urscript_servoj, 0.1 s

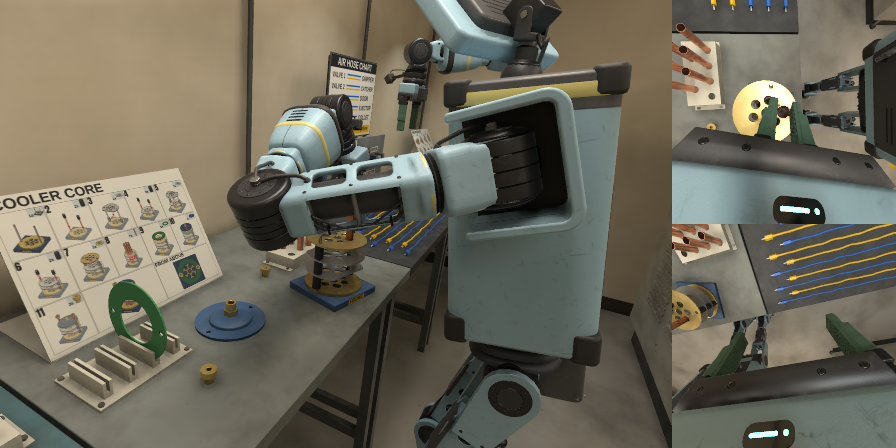R joints 4 128 21 114 129 -86 31, 339 -369 406, 0 0 -100, 0 -100 0, 110. L joints 79 26 -60 118 92 -88 -17, 332 -1 266, -13 -48 -87, -96 27 0, 18. Torso joints 507. Base. Camera -27 836 493, 41 -85 -32, -89 -46 9
servoj([0.0726, 2.2306, 0.3658, 1.9832, 2.2558, -1.4940, 0.5479]) # right
rq_move(0) # right
servoj([1.3864, 0.4462, -1.0490, 2.0645, 1.6009, -1.5390, -0.3033]) # left
rq_move(214) # left
set_torso([0.507])
set_base([0.000, 0.000, 0.0000])

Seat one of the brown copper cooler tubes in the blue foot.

servoj([1.3302, 0.4616, -1.0818, 2.0716, 1.5432, -1.5049, -0.3345]) # left
rq_move(233) # left
set_base([0.000, 0.000, -0.0001])
